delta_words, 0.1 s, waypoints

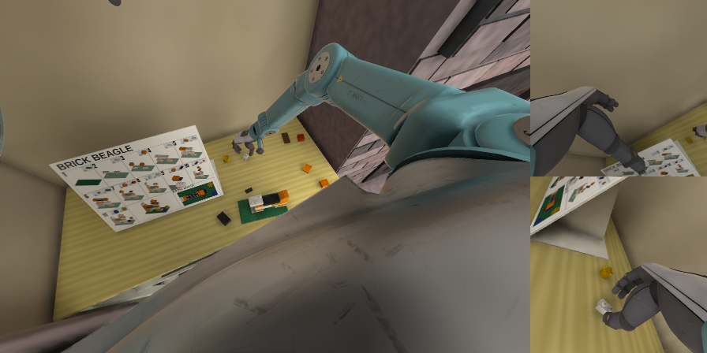R -92 648 467, 0 100 0, -94 0 35, 37, tips 15 20 124, 24 72 126, 6 73 125. L -235 94 375, 0 100 0, 53 0 -85, 96, tips 15 12 123, 21 -106 124, 4 -106 125. Base. Camera 1416, 0 88 47, 100 0 0

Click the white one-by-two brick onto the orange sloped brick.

R right 1 down 28 near 1 tipaway 0 close 16t500507500i500488500m500491500 L up 1 away 1 tipaway 0 B500500500
